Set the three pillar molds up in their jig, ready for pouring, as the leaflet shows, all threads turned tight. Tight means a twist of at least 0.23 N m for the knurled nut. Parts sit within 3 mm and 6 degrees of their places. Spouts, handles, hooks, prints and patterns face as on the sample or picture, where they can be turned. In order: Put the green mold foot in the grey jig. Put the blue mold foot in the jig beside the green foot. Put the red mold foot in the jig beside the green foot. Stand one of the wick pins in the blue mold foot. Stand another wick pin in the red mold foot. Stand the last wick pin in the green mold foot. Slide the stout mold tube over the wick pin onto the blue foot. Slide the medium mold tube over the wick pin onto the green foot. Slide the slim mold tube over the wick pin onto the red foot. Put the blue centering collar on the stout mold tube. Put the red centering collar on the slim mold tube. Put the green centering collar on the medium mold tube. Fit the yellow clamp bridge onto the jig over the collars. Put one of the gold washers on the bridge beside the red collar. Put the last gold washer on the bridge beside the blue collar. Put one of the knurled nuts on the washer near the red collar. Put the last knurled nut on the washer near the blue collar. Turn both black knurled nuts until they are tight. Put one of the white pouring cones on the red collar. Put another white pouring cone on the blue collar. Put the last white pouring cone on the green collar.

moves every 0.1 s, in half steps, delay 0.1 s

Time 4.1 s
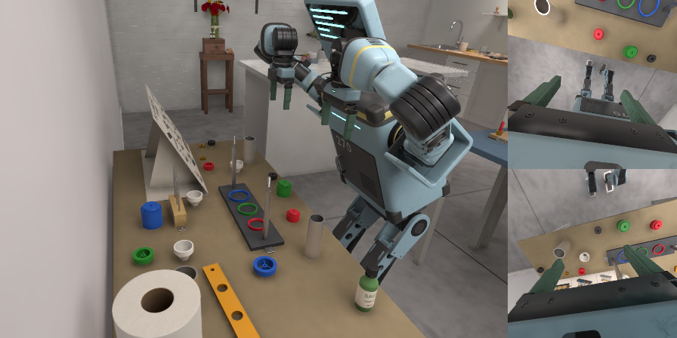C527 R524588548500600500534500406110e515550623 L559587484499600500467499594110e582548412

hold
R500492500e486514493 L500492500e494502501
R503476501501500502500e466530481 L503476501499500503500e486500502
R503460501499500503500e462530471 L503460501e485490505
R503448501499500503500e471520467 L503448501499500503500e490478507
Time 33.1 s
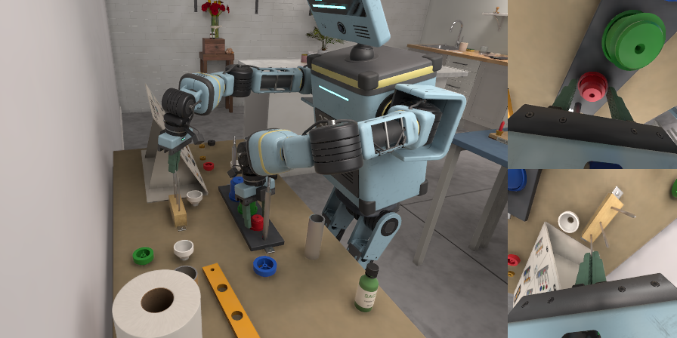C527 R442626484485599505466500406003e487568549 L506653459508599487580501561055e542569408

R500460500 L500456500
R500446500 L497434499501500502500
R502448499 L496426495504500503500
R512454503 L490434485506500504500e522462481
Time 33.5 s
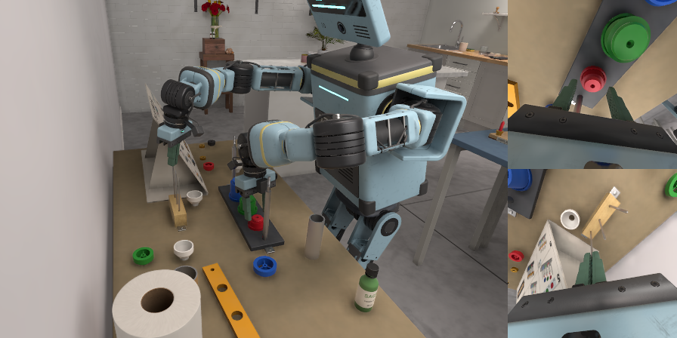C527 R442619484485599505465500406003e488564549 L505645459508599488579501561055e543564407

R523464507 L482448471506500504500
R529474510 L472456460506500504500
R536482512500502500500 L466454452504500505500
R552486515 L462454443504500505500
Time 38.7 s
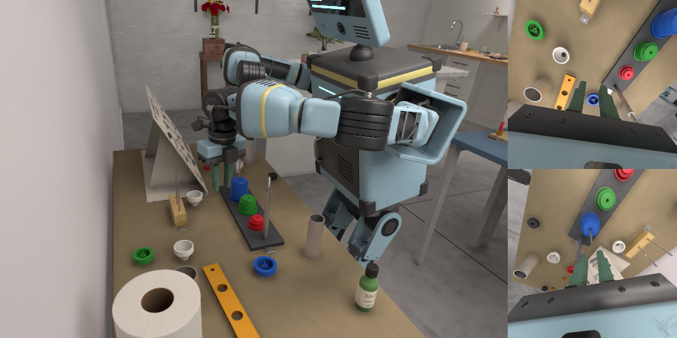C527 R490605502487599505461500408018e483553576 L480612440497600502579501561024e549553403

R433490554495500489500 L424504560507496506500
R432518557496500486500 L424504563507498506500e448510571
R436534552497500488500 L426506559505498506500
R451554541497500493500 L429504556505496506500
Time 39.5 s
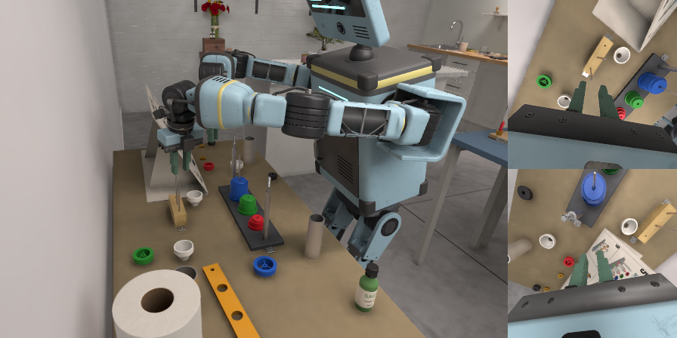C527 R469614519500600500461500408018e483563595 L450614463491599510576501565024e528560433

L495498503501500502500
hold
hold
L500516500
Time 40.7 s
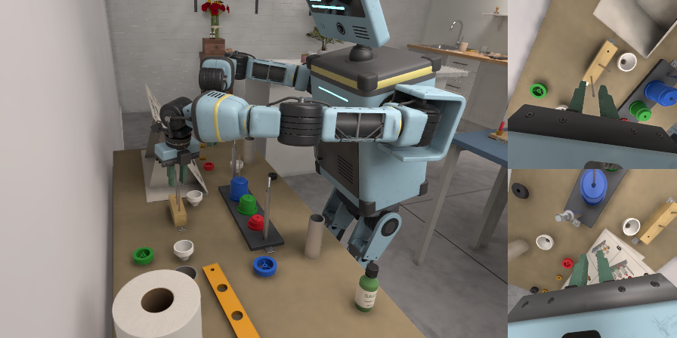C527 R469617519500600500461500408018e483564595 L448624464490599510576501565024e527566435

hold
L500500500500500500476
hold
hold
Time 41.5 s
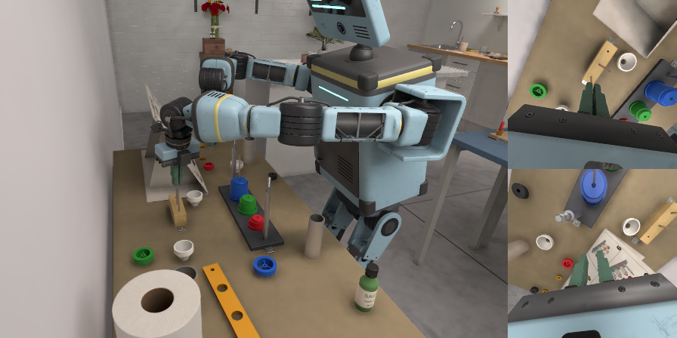C527 R469617519500600500461500408018e483564595 L448625464490599510576501565003e527566435

L500462500
L500452500
L503454501
L509456500
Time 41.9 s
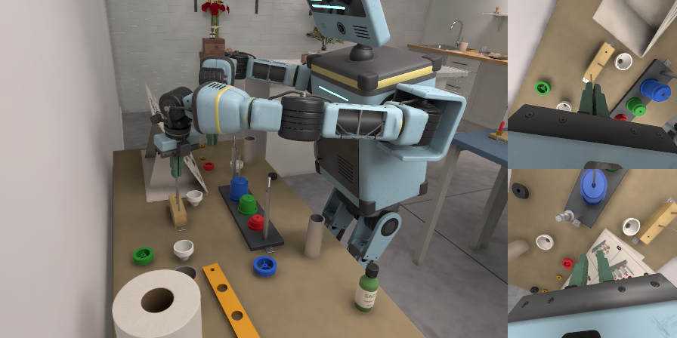C527 R469617519500600500461500408018e483563595 L448617464490599510576501565003e527563436

L519462498
L529476495
L536488496500502500500e521480459
L542494496e524480453
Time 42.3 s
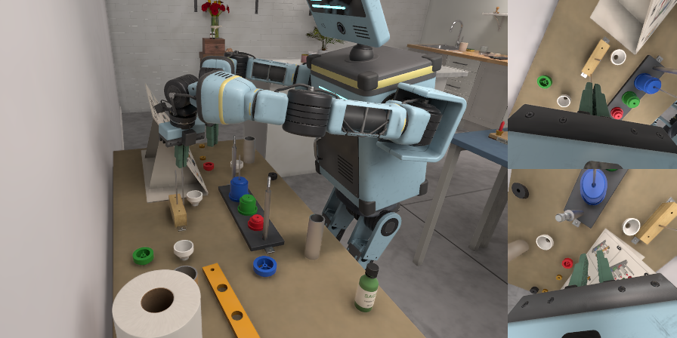C527 R469617519500600500461500408018e483564595 L452610464489599510576501565003e529558431

L553494495500502500500
L574500494
L589496491502502499500
L597498490502502499500e553484430
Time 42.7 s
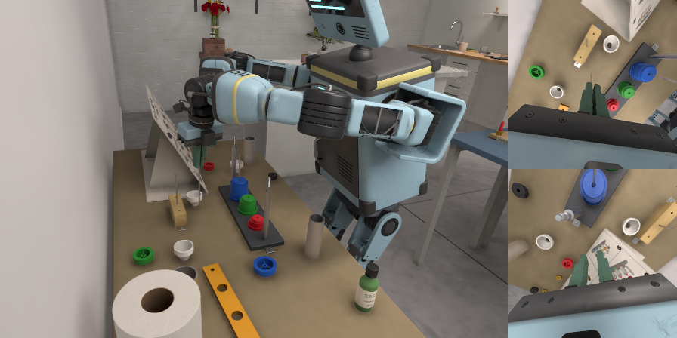C527 R469617519500600500461500408018e482564595 L466609463489599510577502564003e536555419

L599498489502504499500e556482436
L600498490
L600500490499502498500
L595498490499502498500
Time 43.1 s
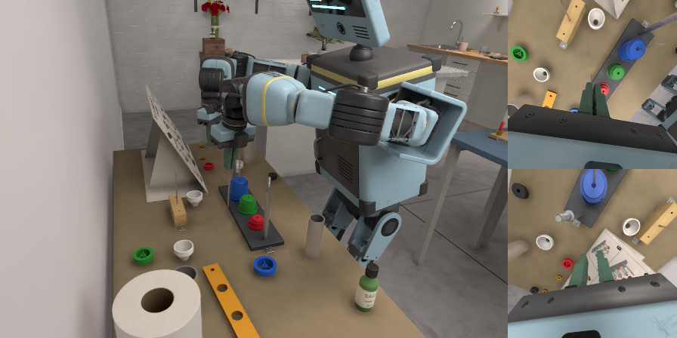C527 R469617519500600500461500408018e482564595 L487609461489599512578502562003e548551404

L586498490
L567498492502502499500e543496469
L547498496e529494482
L523500498
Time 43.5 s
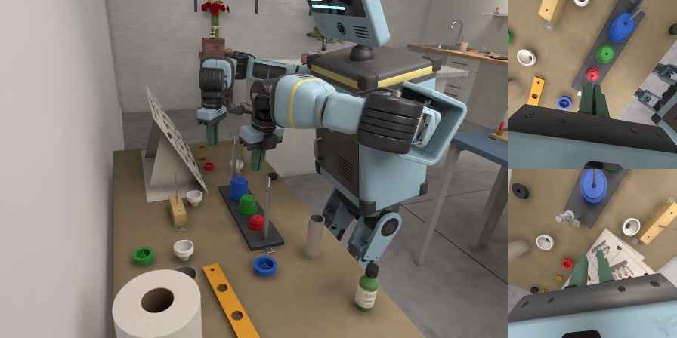C527 R469617519500600500461500408018e483564595 L504608460489599512579501561003e559551396

hold
hold
hold
L500512500498502501500
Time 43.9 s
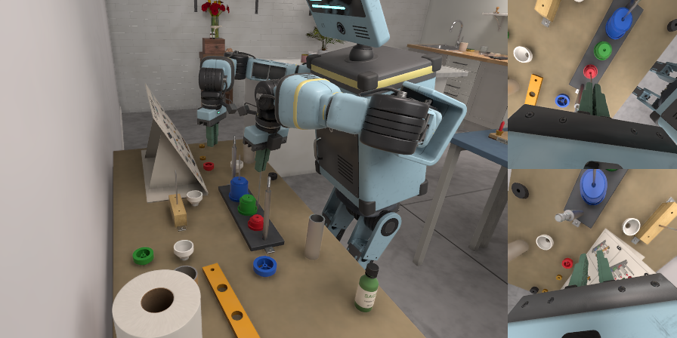C527 R469617519500600500461500408018e483564595 L506609460489599512579501561003e561550394

L500524500
L500530500499500498500
L500528500
L500524500
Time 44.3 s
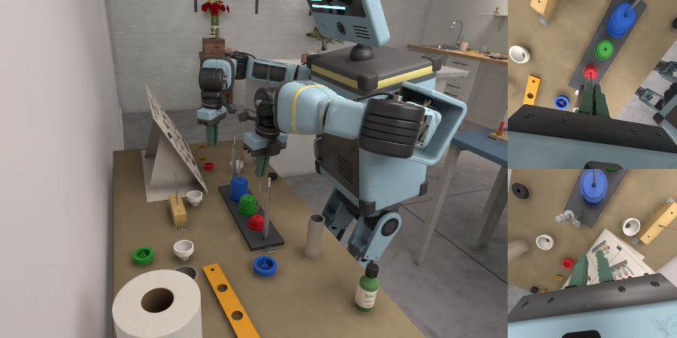C527 R469617519500600500461500408018e483564595 L506614460490599511580501561003e560552394

L500520500
L500524500
L500530500
L500526500
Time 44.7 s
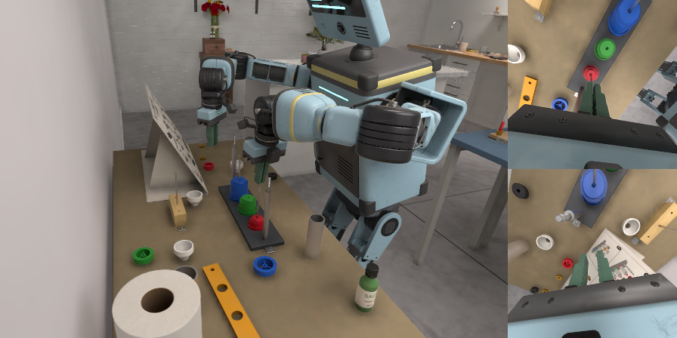C527 R469617519500600500461500408018e483564595 L506619460490599511579501561003e559555394

L500518500
L500508500
hold
hold
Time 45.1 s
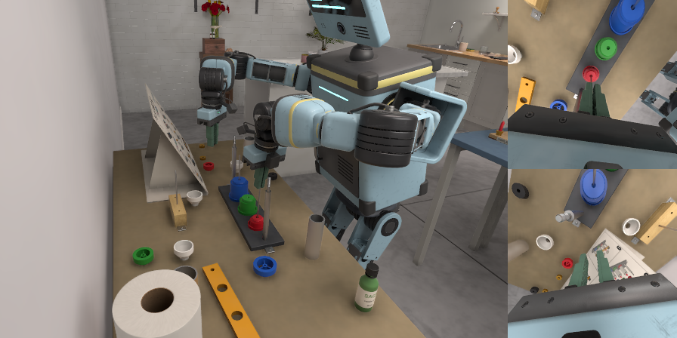C527 R469617519500600500461500408018e483564595 L506622460490599511580501561003e559557394

L499502498500500500515
hold
L500502500
hold
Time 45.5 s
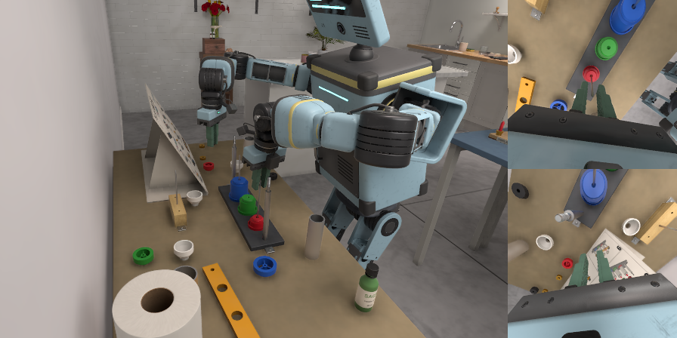C527 R469617519500600500461500408018e483564595 L506622460490599511580501561018e559557394

hold
hold
R494486487500496500506 L500474500500500500540e504482503
R484474472501490502500 L500446500500500500540e508468503
R478476457502484504500 L500420500500500500540e511460504
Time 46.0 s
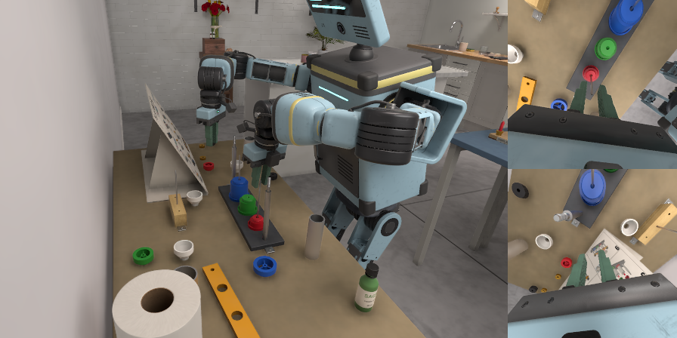C527 R468615517500600500463500407024e482563594 L505618460490599511580501561029e559556394

R472492447503480505500 L498408496500500500540e512460503
R460500430502474508500 L491404486500502500534e513460505
R453504414502468508500 L484418470499504498500
R450506404500464509500 L470460446496508497500
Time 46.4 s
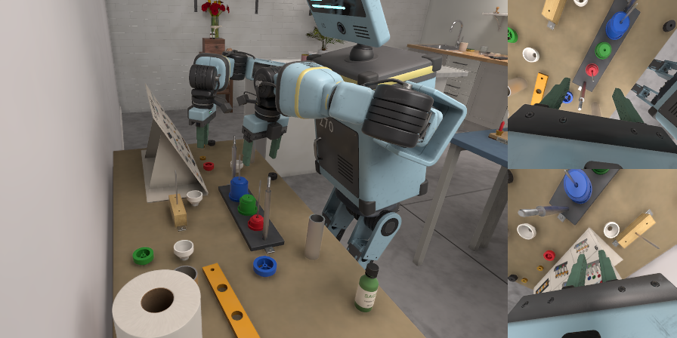C527 R459613502494600502482501402024e482561576 L504597457490599511580501560084e563546395

R449506402501462511500 L456506426496510497500
R448506405501464511500 L452536417496512497500
R451506410500466509500 L451548415495512498500
R462506429498474510500 L452552417495510498500e492524497
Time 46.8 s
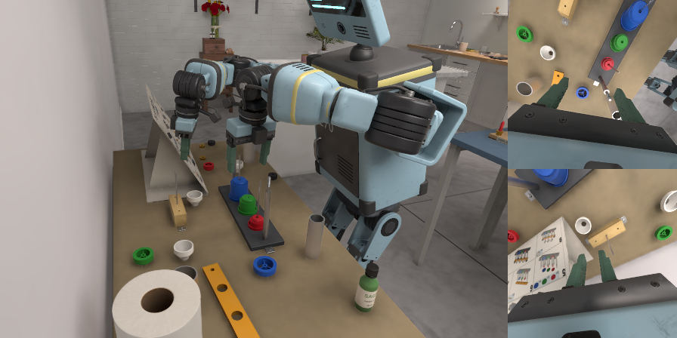C527 R450614483489599500506501400024e485562558 L496600442493599510585501553084e563550393

R475504452499482507500 L452552417495510498500
R485502478 L451550419495512498500
R494500492499496503500 L450550418493512499500
R497500499 L452552417493512499500
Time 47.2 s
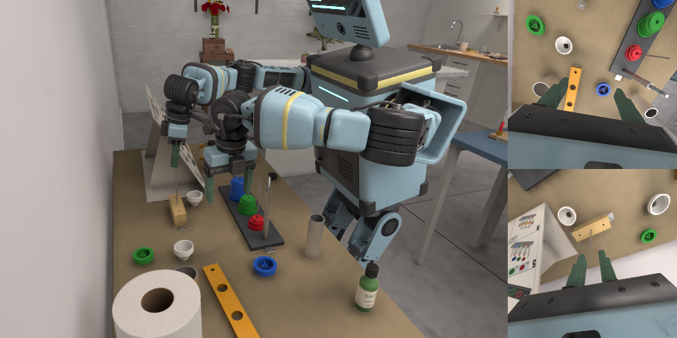C527 R446615474485599498517501402024e490564544 L486612423496600506589500546084e561556393

L453552418495512498500
L450552418495510498500e465526523
L450552418494510501500e458528529
L452548423494510501500e457530536
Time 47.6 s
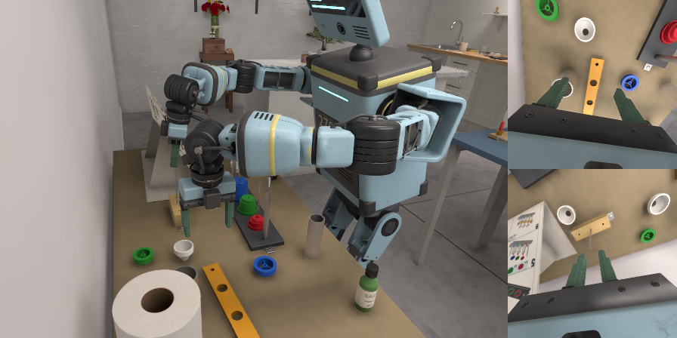C527 R446615474484599498518501402024e490564544 L476623404499600503592500538084e554562397

L456544430496510500500e452532543
L463536445496508500500
L473530457496506500500
L484512476
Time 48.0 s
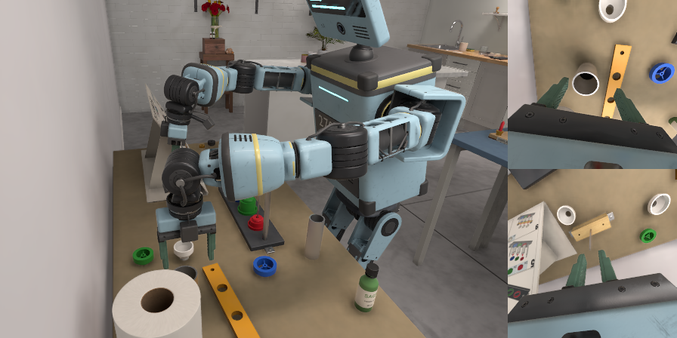C527 R446615474485599498518501402024e490564544 L468632390500600500595500532084e544569405

L494504492498502501500
hold
hold
hold
hold
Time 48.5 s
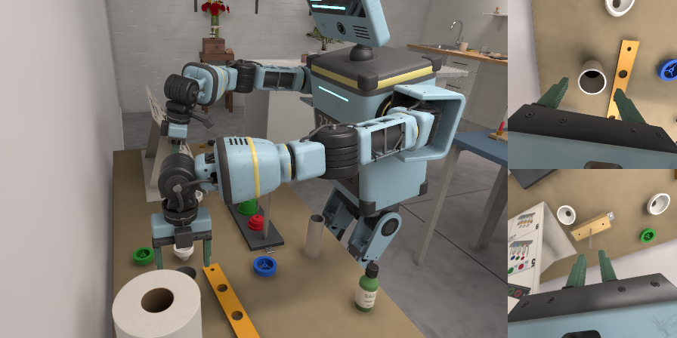C527 R446615474485599498518501402024e490564544 L467633388500600499595500530084e541571409

R500516500
R500532500
R500542500
R499538498
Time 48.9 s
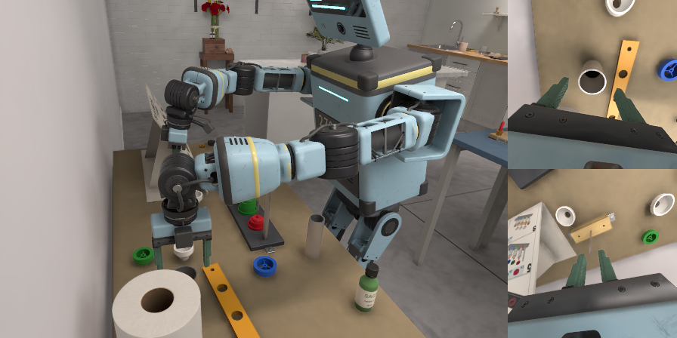C527 R446620474485599498518501402024e490565544 L467633388500600499595501531084e541571409

R500532500
R500522500
R500510500
R500504500
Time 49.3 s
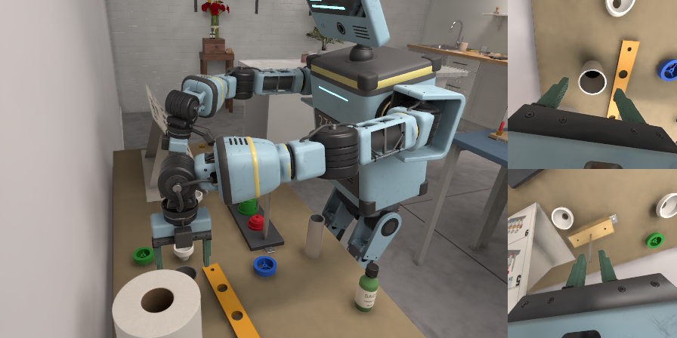C527 R446626474485599498518501402024e489569545 L467633388500600499595501531084e541571409

hold
R500500500499500498500
hold
hold
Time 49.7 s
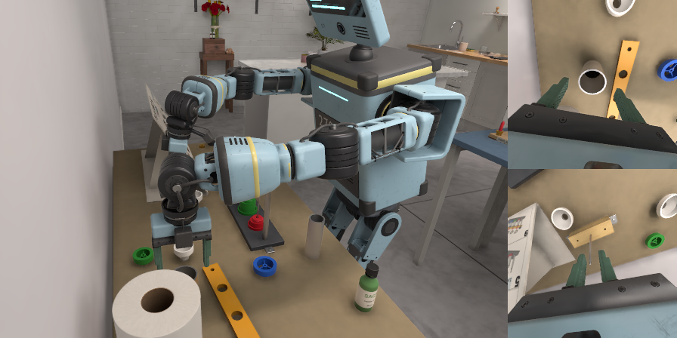C527 R446626474485599497518500402024e489569544 L467633388500600499595501531084e541571409

R500500500500500500476
hold
hold
hold
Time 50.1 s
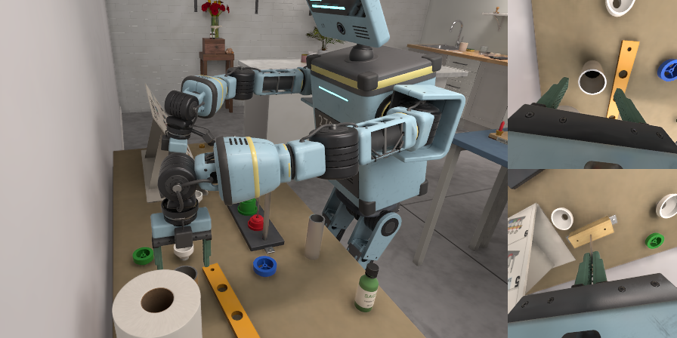C527 R446626474485599497518500402003e489569544 L467633388500600499595501531084e541571409

hold
hold
R500480500
R500460500
R500448500
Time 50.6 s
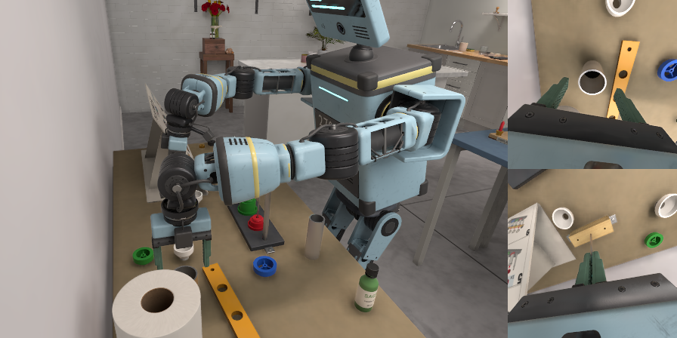C527 R446623474485599497518500402003e489569544 L467633388500600499595500530084e541571409

R502446499
R513454500500502500500
R523464502500504500500
R531478505500506500500
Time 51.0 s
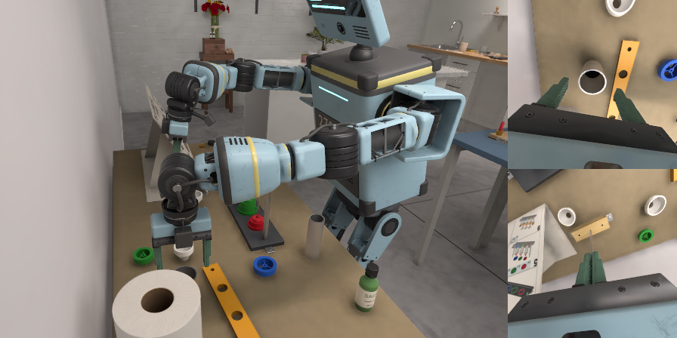C527 R447613474485599497517500401003e490563545 L467633388500600499595501531084e541571409

R540486505500508500500
R556492507502510499500
R571490506501512497500
R588488507499514498500
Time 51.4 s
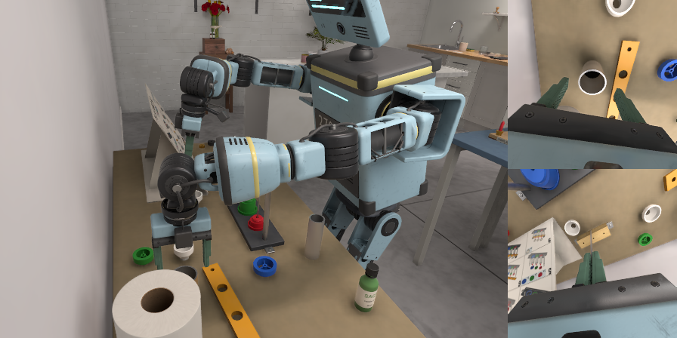C527 R460609476485599499509500400003e487559552 L467633388500600499595500531084e541571409

R600490510499514498500
R605490512501516497500
R606490509501518497500
R602490509502516499500
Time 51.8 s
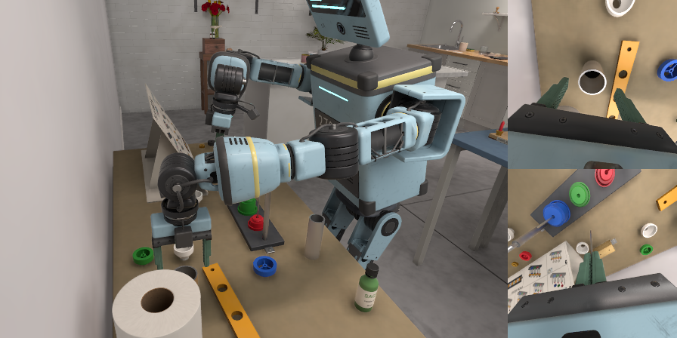C527 R482607479486599500497500400003e486556556 L467633388500600499595500531084e541571409

R595490508502514499500
R574492507499512498500
R549496506499508498500e505488496
R523498502
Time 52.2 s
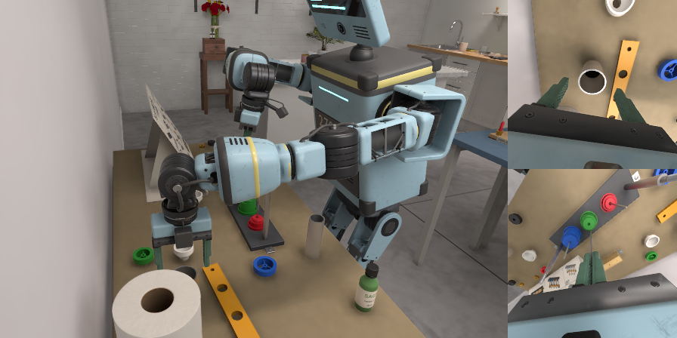C527 R498605480486599501489500401003e487554555 L467633388500600499595501531084e541571409

hold
R502502499
hold
R500502500 L500502500
R500512500500502500500 L500516500
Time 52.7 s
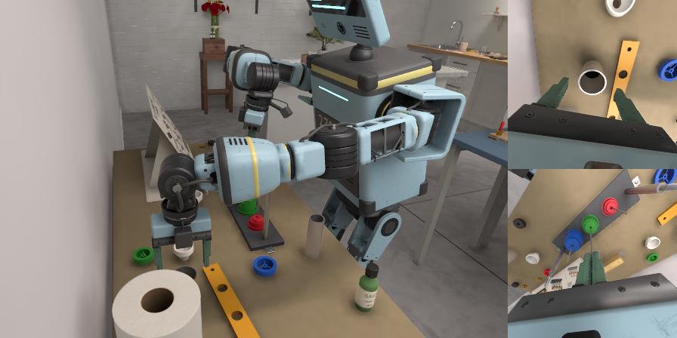C527 R500605481486599501488500401003e487553555 L467633388500600499595501531084e541571409

R500524500 L500532500
R500528500 L498540501
R500526500 L500540500
R500524500 L500532500
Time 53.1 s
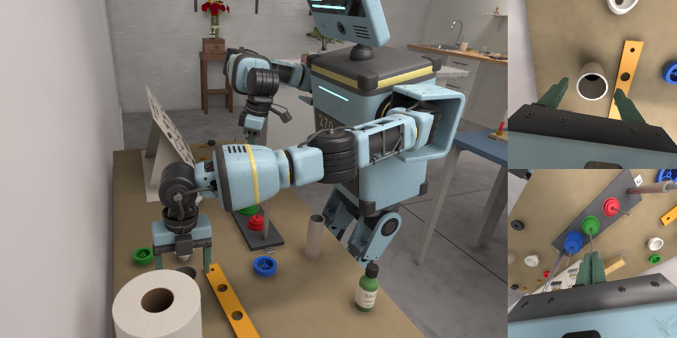C527 R500609481487599502488500401003e487555555 L467638388500600499595500531084e540574410

R500522500 L500524500
R500526500
R500534500
R500538500
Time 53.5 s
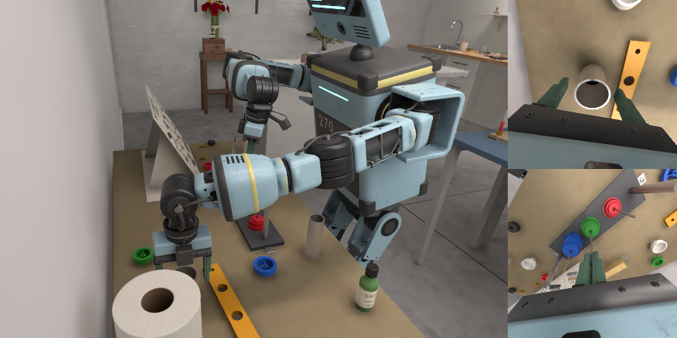C527 R500615481487599502488500401003e486558555 L467644388500600499595501530084e540577411

R500536500
R500528500
R500518500
R500508500
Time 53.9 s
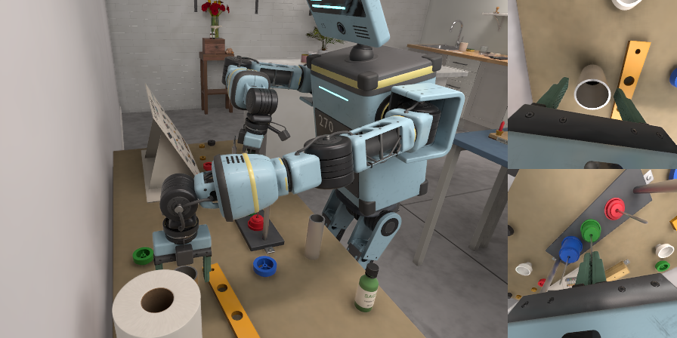C527 R500622481487599501488500401003e486562554 L467643388500600499595501530084e540577411

hold
L500502500
hold
R500504500500500500515 L500500500500500500466
